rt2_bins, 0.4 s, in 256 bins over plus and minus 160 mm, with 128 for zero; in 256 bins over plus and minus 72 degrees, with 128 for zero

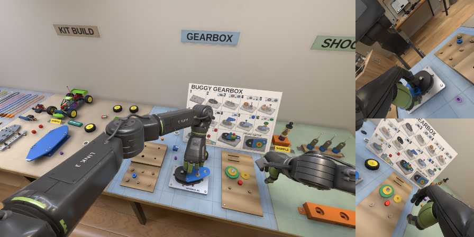R 456 -234 113, -1 -1 -100, 100 0 -1, 30, tips 15 25 124, 24 69 126, 6 69 125, -10 40 66, -21 39 59. L 468 41 66, 1 -1 -100, 100 -8 1, 24, tips 15 -27 124, 24 -66 126, 7 -66 125, -10 -40 66, -22 -39 60. Base. Camera 107 15 626, 74 16 -65, 21 -98 0

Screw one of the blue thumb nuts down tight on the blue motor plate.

0 128 128 128 128 128 128 175 128 128 128 128 128 128 128 128 128 128 128 128 128 128 128 127 128 128 128 129 162 192 128 128 128 128 128 128 128 128 128 128 128 128 128 128 128 128 128 128
